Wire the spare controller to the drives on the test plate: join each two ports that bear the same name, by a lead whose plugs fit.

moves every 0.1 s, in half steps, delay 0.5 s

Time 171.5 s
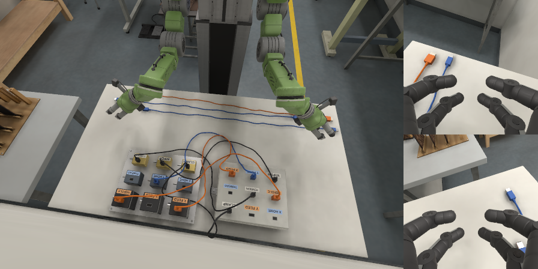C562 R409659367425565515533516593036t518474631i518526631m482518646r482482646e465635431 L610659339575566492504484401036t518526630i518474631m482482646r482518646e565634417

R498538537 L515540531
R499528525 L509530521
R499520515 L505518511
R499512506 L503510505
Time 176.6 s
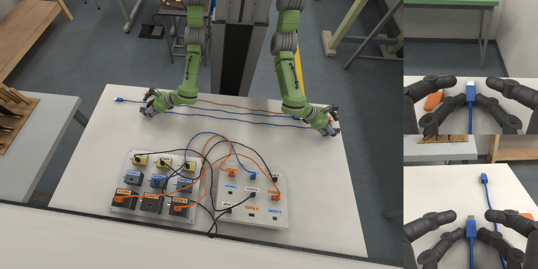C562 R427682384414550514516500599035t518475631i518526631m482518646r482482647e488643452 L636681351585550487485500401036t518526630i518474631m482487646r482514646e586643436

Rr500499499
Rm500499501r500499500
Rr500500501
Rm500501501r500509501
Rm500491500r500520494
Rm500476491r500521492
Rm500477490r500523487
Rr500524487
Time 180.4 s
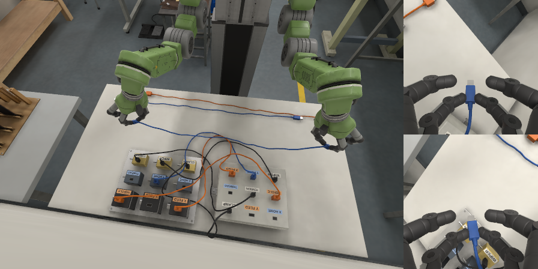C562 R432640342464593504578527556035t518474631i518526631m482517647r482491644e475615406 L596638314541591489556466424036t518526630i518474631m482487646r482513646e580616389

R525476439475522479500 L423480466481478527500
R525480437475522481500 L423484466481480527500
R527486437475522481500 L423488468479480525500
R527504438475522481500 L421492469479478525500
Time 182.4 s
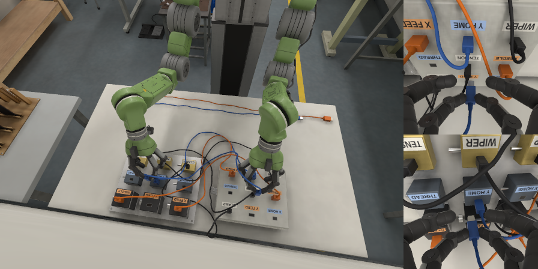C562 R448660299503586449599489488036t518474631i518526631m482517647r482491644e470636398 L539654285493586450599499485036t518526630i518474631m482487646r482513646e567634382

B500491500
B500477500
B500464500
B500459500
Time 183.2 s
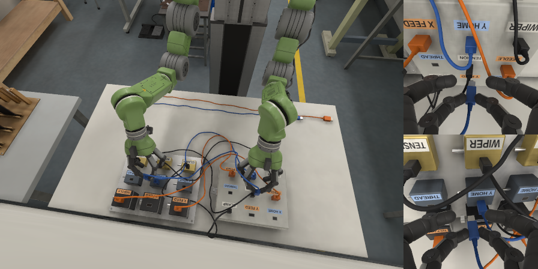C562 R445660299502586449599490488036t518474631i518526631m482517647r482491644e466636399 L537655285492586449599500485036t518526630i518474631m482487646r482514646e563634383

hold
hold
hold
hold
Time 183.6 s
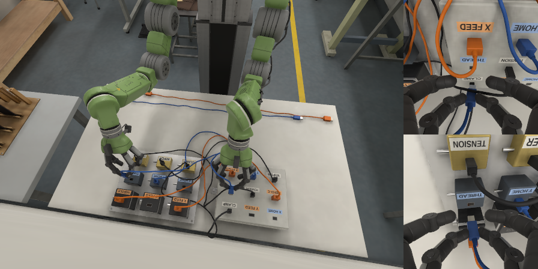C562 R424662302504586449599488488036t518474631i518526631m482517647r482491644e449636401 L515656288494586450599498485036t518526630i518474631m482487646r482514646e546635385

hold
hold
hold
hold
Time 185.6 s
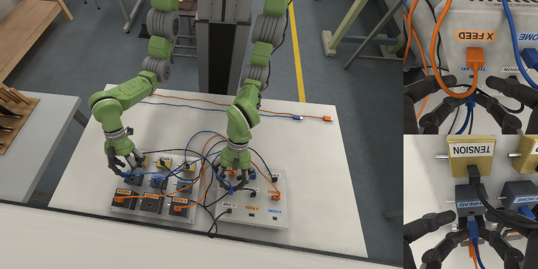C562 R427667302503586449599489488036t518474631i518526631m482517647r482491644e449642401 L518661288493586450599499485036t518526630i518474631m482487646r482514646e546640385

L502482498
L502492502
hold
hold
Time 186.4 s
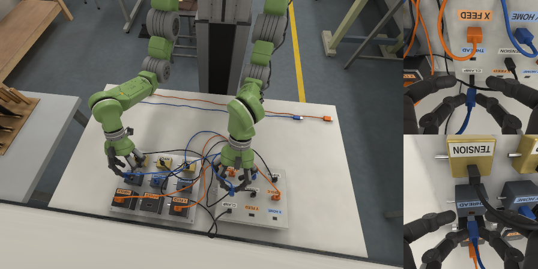C562 R427667302503586449599489488036t518474631i518526631m482517647r482491644e449642401 L518651286493587450599499485036t518526630i518474631m482487646r482514646e545635380

L503460495513500503500
L504466499519500504500
L506476507526500506500
L509484514528500506500
L510492518526500506500
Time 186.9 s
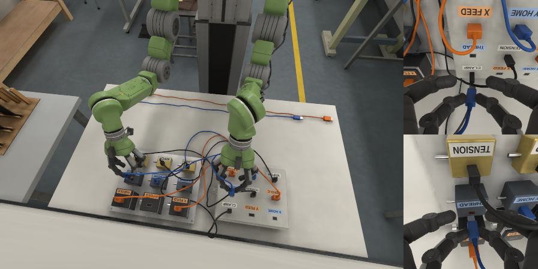C562 R427667302503586449599489488036t518474631i518526631m482517647r482491644e449642401 L517648285493587451599500485036t518526630i518474631m482487646r482514646e544631377

L508500519520500506500
L506504515511500504500
L503506512506500501500
hold
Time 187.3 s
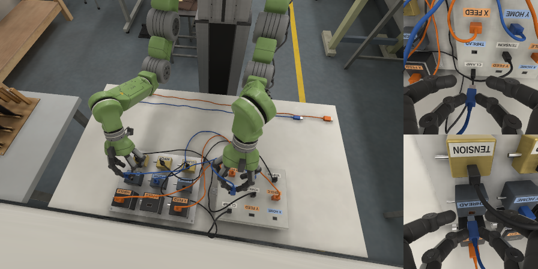C562 R427667302503586449599489488036t518474631i518526631m482517647r482491644e449642401 L518642285490592463599505485036t518526630i518474631m482487646r482514646e544624371

hold
L502498502
L503500503
L504512507504502499500
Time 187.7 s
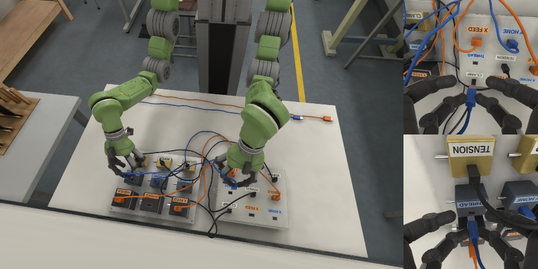C562 R427667302503586449599489488036t518474631i518526631m482517647r482491644e449642401 L519642288486596476598511486036t518526630i518474631m482487646r482514646e546619368

L502526510506502501500
L502542510
L504552507502500500500
L503550503
L500546498
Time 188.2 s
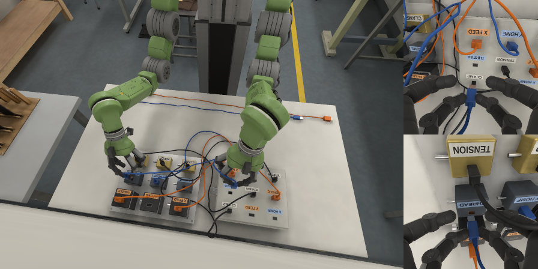C562 R427667302503586449599489488036t518474631i518526631m482517647r482491644e449642401 L519643289487597478598511486036t518526630i518474631m482487646r482514646e546619368

L499536496
L499526496
L501514496
L502506498
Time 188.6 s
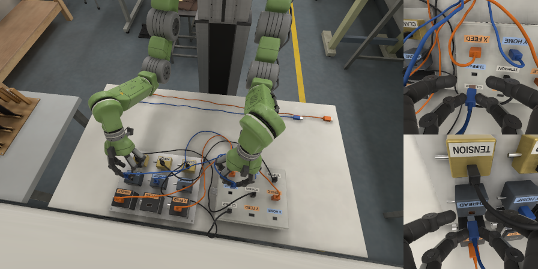C562 R427667302503586449599489488036t518474631i518526631m482517647r482491644e449642401 L520653290487597481598511486036t518526630i518474631m482487646r482514646e547623370

L502500502
hold
hold
hold
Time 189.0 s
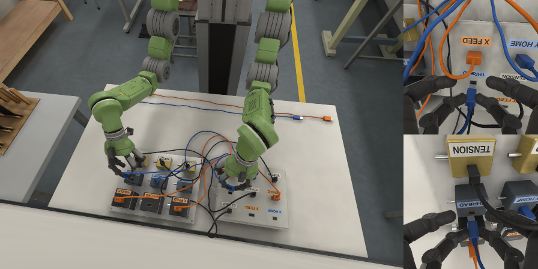C562 R427667302503586449599489488036t518474631i518526631m482517647r482491644e449642401 L519660289487597482598511486036t518526630i518474631m482487646r482514646e547625371

R503500503 L500500502
R505502503 L500502502
R506504501500502498500 L500504502
R504504501 L501504504
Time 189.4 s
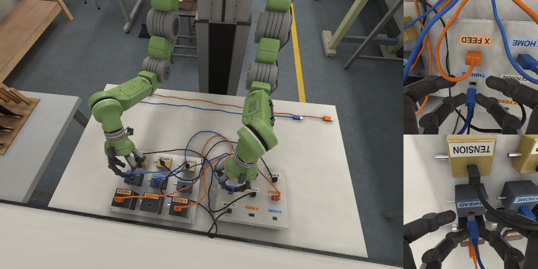C562 R427667302503586449599489488036t518474631i518526631m482517647r482491644e449642401 L519661288487597481598511486036t518526630i518474631m482487646r482514646e547625371

R503504503500500500500 L501504504
R501504504 L503502503
R500504502 L502504502
R500506502 L502506502
R500510500 L500510502
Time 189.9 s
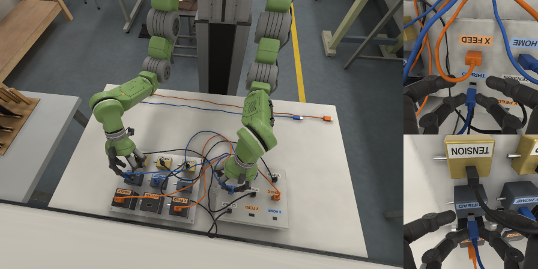C562 R427668302503586449599489487036t518474631i518526631m482517647r482491644e450642402 L519662288487597481598511486036t518526630i518474631m482487646r482514646e547625371

R500514502 L500514502
R500518502 L500518502
R500522500 L500520502
R500522500 L500516500
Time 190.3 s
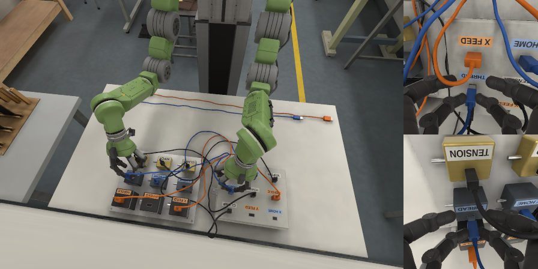C562 R428669302503586449599489487036t518474631i518526631m482517647r482491644e450642402 L519663288487597481598511486036t518526630i518474631m482487646r482514646e547625371

R500518500
R500510502 L500506502
R500498502 L501498504
R500498502
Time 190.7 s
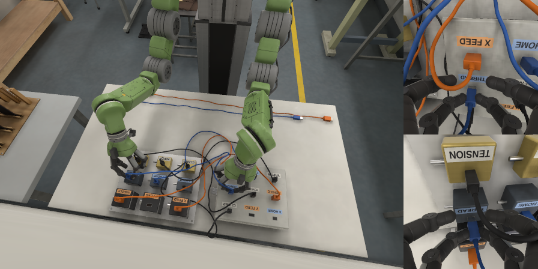C562 R428670302503585448599489488036t518474631i518526631m482518647r482492644e450643402 L519664288486597481598511486036t518526630i518474631m482488645r482514646e547626371

hold
L501498504
hold
Lm500502498r500499499
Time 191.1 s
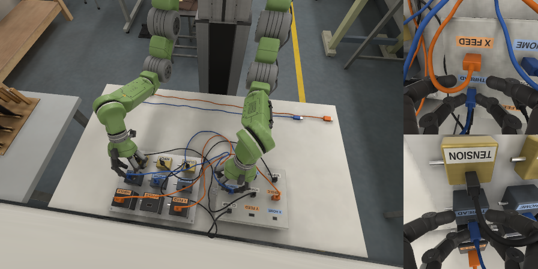C562 R428671302503585448599489488036t518474631i518526631m482518647r482493643e450643403 L519665288487597480598511486036t518526630i518474631m482488645r482514646e547626371

Lm500487499r500507500
Lm500487498r500509500
Lm500486498r500509500
Lm500497501r500501500
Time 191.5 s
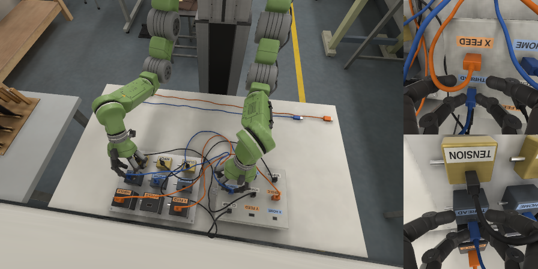C562 R428671302503586449599489488036t518474631i518526631m482518647r482492643e450643402 L519665288487597481598511486036t518526630i518474631m482488645r482514646e547626371

Lm500504503r500497500
Lm500507503r500495500
Lm500506501
hold
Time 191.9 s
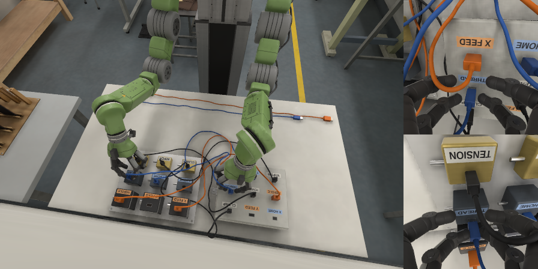C562 R428671302503586449599489488036t518474631i518526631m482518647r482492643e450643402 L519665288487597481598511486036t518526630i518474631m482478644r482521646e547626371

Lm500502500
hold
hold
hold
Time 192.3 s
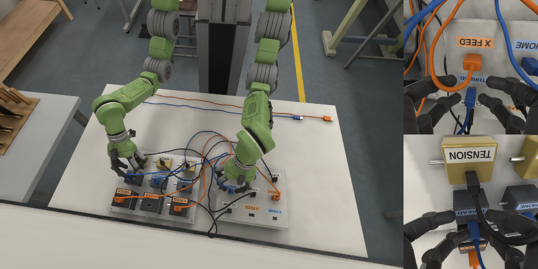C562 R428671302503586449599489488036t518474631i518526631m482518647r482492643e450643402 L519665288487597481598511486036t518526630i518474631m482480646r482519646e547626371

Rm500500499r500484501
Rm500500498r500486500
Rm500500497r500487498
Rr500490500
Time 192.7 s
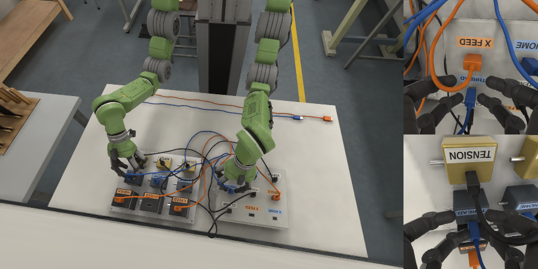C562 R428671302503586449599489488036t518474631i518526631m482518647r482492643e450643402 L519665288487597481598511486036t518526631i518474631m482482646r482518646e547626371

Rm500500499r500498501
Rm500500502r500502502
Rm500499503r500505501
hold
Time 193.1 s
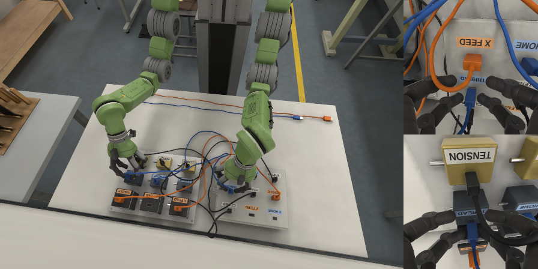C562 R428671302503586449599489487036t518474631i518526631m482518645r482480643e450643403 L519665288487597481598511486036t518526630i518474631m482482646r482518646e547626371

Rm500499500
hold
Rm500499499
Rm500499499
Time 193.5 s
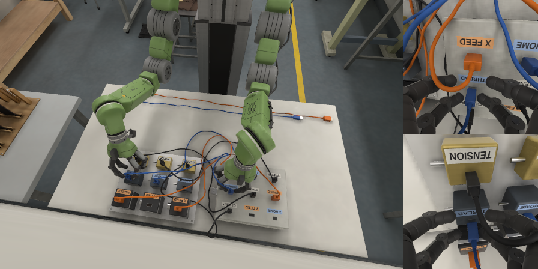C562 R428671302503586449599489487036t518474631i518526631m482519647r482479644e450643402 L519665288487597481598511486036t518526630i518474631m482482646r482518646e547626371

hold
hold
hold
R501496504
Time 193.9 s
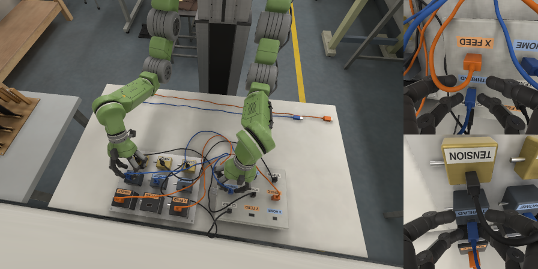C562 R428671302503586449599489487036t518474631i518526631m482518647r482481644e450643402 L519665288487597481598511486036t518526630i518474631m482482646r482518646e547626371

Rm500499500
hold
R500498502m500499501
hold
R500494502 L500498502494500499500
R502486500500502502500m500499499 L500494502481500496500
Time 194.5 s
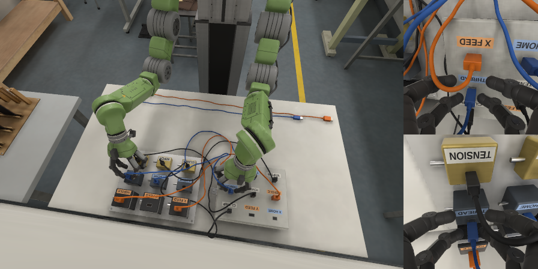C562 R428671302503586449599489487036t518474631i518526631m482518646r482481644e450643403 L519665288487597481598511486036t518526630i518474631m482482646r482518646e547626371

R504480499501502504500 L501490504472500494500
R504476499501502506500m500499498 L500488502470500495500
R502480502m500500499 L500490502470500496500
R502486502500502502500 L500492502470498496500
R502492502500502502500m500501501r500500501 L500494502477498497500
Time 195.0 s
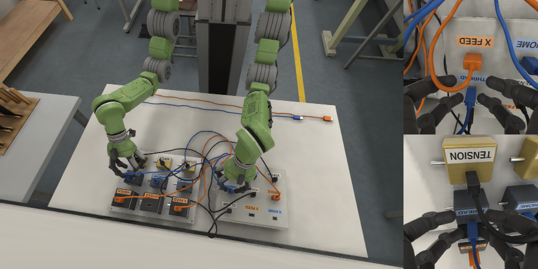C562 R427670302503586449599489487036t518474631i518526631m482518647r482481644e450643402 L519664288488596475598509485036t518526630i518474631m482482646r482518646e547629374

Rr500501502
hold
L500498502
Rr500501501 L500498502
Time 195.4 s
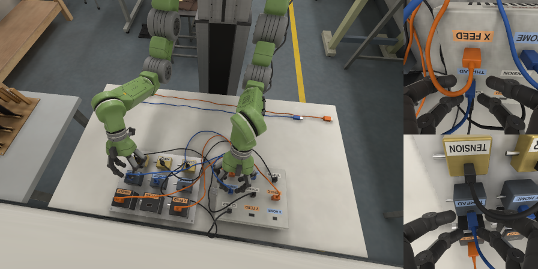C562 R428666301499586450599492486036t518474631i518526631m482517646r482481644e451642401 L519662287491589455599502484036t518526630i518474631m482482646r482518646e547638383

hold
hold
Lm500519494r500481494
hold
hold
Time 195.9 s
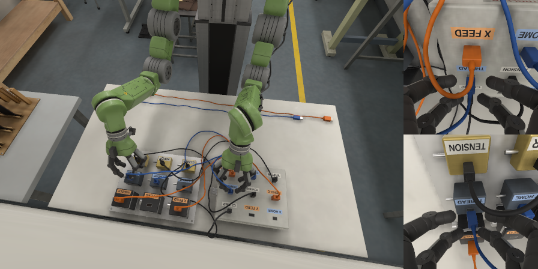C562 R428666301499586450599493485036t518474631i518526631m482518647r482482646e451641401 L519662287492587451599501485036t518526630i518474631m482482646r482518646e547639384

Lm500517493r500484494
Lm500520490r500481491
hold
hold
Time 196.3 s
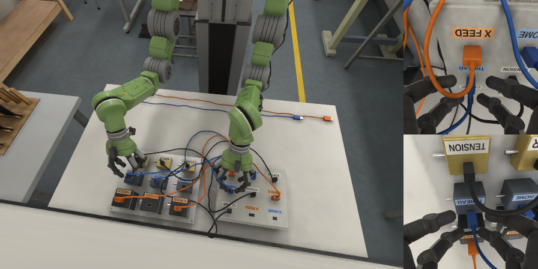C562 R428666301499586450599493485036t518474631i518526631m482518647r482482647e451641401 L519662287492587451599501485036t518526630i518474631m482490644r482509644e547639384

hold
Lm500519490
hold
hold
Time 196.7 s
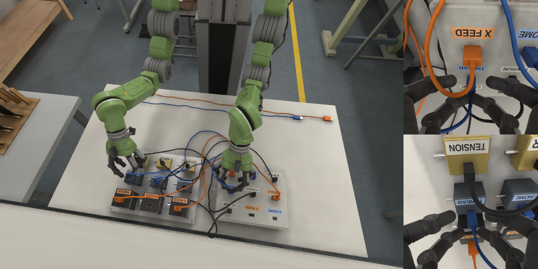C562 R428666301499586450599493485036t518474631i518526631m482518647r482482647e451641401 L519662287492587451599500485036t518526630i518474631m482492645r482508645e547639384

Rm500481494r500519494
hold
hold
Rm500484492r500516492
Rm500480490r500519490
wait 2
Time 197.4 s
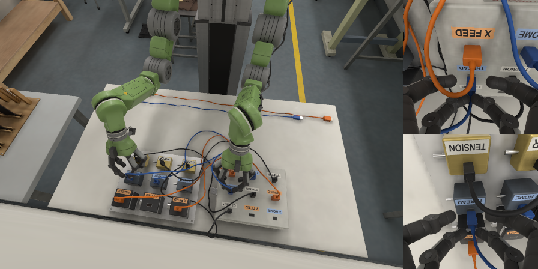C562 R428666301499586450599493485036t518474631i518526631m482510645r482491645e451641401 L519662287492587451599500485036t518526630i518474631m482492645r482508645e547639384

hold
hold
R504500501499500506500 L502500502
R506502501500500510500 L502504502
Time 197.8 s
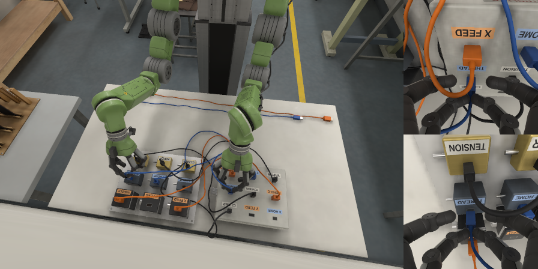C562 R428666301499586450599493485036t518474631i518526631m482509645r482491645e451641401 L519662287492587451599500485036t518526630i518474631m482492645r482508645e547639384

R506510501502500510500 L502512502
R504518501501500506500 L502522502
R504526501 L502528502
R502534500502500502500 L500536502
R502540500 L500542500
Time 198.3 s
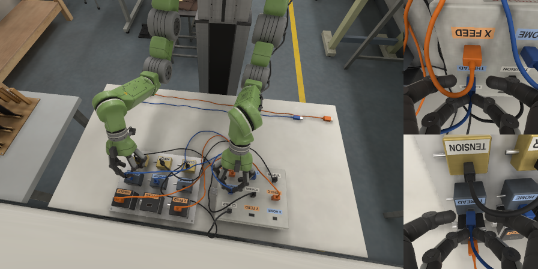C562 R428666301496586450599495485036t518474631i518526631m482509645r482491645e452642401 L519662287492587451599500485036t518526630i518474631m482492645r482508645e547639384

R502546500 L502542498
R502546500 L502542500
R502536500 L502540500
R502526502 L502530500
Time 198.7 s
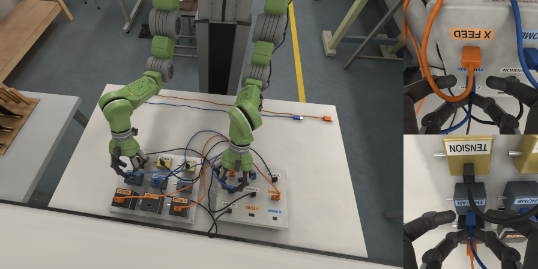C562 R429666301493586449599499485036t518474631i518526631m482509644r482491644e453642401 L519662287492586449599500485036t518526630i518474631m482492644r482508644e547640385

R502516502 L502520500
R502506500 L502510500
R502498502 L502500502
R502496502 L502500502
